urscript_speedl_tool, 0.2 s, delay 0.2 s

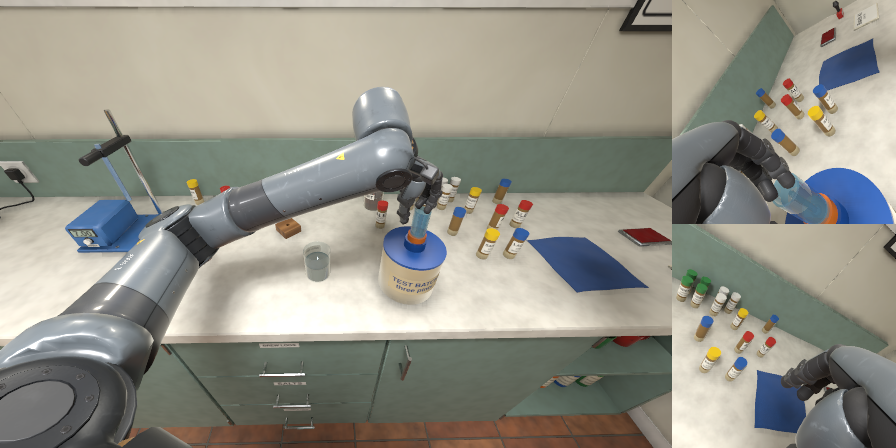R 461 167 240, 0 100 0, 36 0 93, 96, tips 17 -13 122, 29 106 123, 6 107 125, -18 107 121. L 158 299 418, 3 100 4, -79 5 -62, 42, tips 16 -17 123, 26 -76 125, 6 -75 122, -13 -40 66. Head 21 39. Camera 544, 0 62 78, 100 0 0

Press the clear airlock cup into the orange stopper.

speedl(in_tool([0.000, 0.000, 0.000, 0.00, 0.00, 0.00]), a=5) # right
rq_move(0) # right
set_thumb([0.000, 0.000, 0.000]) # right
set_index([0.000, 0.000, 0.000]) # right
set_middle([0.000, 0.000, 0.000]) # right
set_ring([0.000, 0.000, 0.000]) # right
speedl(in_tool([-0.005, 0.005, -0.101, 0.00, 0.00, 0.00]), a=5) # left
rq_move(135) # left
set_thumb([0.000, 0.000, 0.000]) # left
set_index([0.000, 0.000, 0.000]) # left
set_middle([0.000, -0.006, 0.003]) # left
set_ring([0.000, 0.000, 0.000]) # left
set_head([0.00, 0.00])
